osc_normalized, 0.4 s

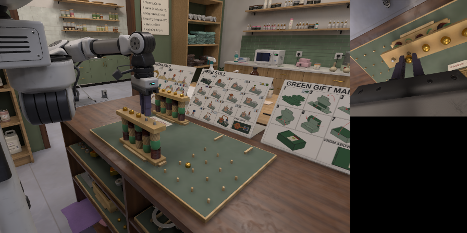R 518 -9 194, 1 -1 -100, 17 99 0, 18. Base. Camera 137 -560 431, 64 68 -36, 73 -69 1

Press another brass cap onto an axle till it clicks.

[-0.013, -0.003, -0.084, 0.000, 0.000, 0.000, 0.86, 0.000, 0.000, 0.000]
